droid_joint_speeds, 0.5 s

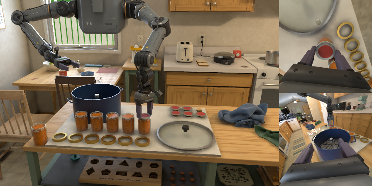R joints 8 85 -83 132 21 22 -151, 238 -154 273, 41 89 -21, 91 -42 0, 84. L joints 74 35 -105 56 -63 3 -19, 567 356 122, 0 0 -100, 75 -66 0, 64. Torso joints 711. Base. Camera 1730 491 665, -93 -13 -34, -14 99 0

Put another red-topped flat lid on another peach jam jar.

[0.00, 0.00, 0.00, 0.00, 0.00, 0.00, 0.00, 0.11, 0.00, 0.00, 0.00, 0.00, 0.00, 0.00, 0.00, 0.20, 0.000, 0.000, 0.000, 0.000]
